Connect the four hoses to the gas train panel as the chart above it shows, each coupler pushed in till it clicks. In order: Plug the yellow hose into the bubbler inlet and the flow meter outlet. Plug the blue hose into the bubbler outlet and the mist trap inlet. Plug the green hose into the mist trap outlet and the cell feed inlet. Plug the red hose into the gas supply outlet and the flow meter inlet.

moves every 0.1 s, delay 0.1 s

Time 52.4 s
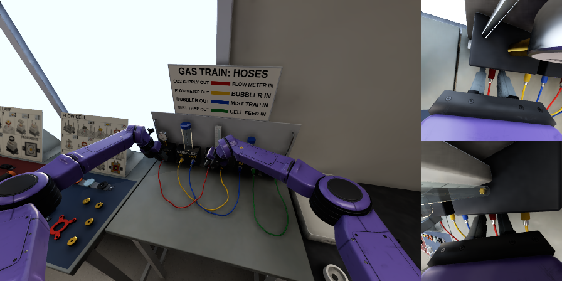C535 R498628380464585539587545481027e573574296 L436628393529591529595476480027e395571297

R505484470 L492482474
R512475457500500496500 L491473461501500502500
R521471452500500492514 L495470457502500504514
R532472453500500486500 L503471459504500506500
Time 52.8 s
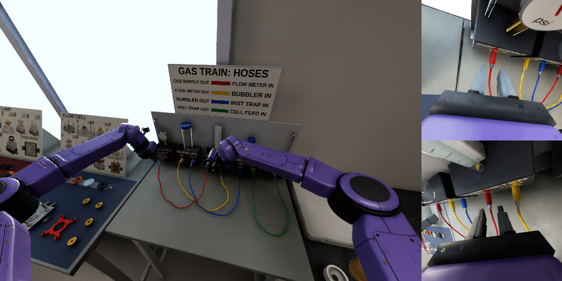C535 R502621367468586539589542481033e584566293 L434620382527591531595478480027e386568288

R541475457499501482523 L509474464504500508528
R545476461499501478500 L513477467505500510500
R545475462500501477514 L514477468505500510515
R545474461500501478500 L514476467505500510500
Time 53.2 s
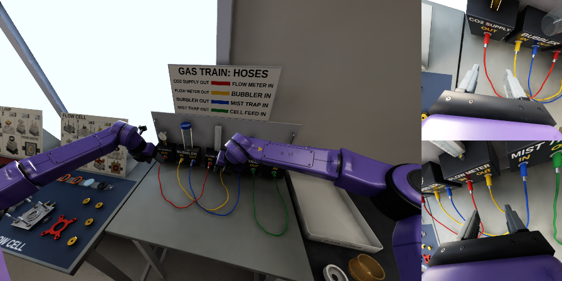C535 R517611352490591540596519481070e592551284 L437611369517591537597490479070e380564279

R545474460500502481500 L513475467504499509500
R539477465500501486500 L512478471
R531482473500501491500 L511483477501500504500
R518490484 L507491487500500502500
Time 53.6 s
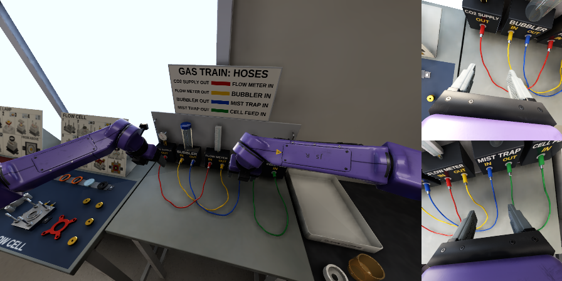C534 R531603340507591542598502480070e599541275 L442602358509591541598499479070e378562276

L503497495
L500500499
hold
hold
